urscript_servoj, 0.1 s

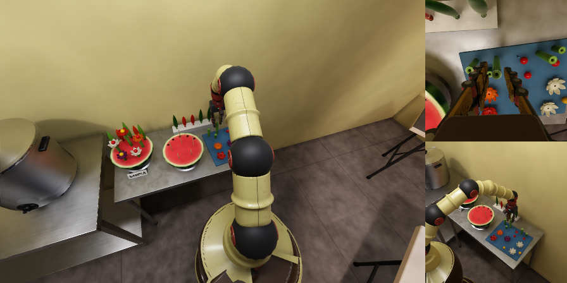R joints 30 43 20 69 0 47 -10, 647 -354 129, 0 0 -100, -34 -94 0, 30. Torso joints 299. Camera 39 142 983, 47 -36 -81, -60 -80 0
servoj([0.5224, 0.7465, 0.3557, 1.2078, -0.0001, 0.8205, -0.1704])
rq_move(196)
set_torso([0.299])

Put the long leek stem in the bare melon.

servoj([0.5228, 0.7567, 0.3622, 1.2053, 0.0005, 0.8031, -0.1712])
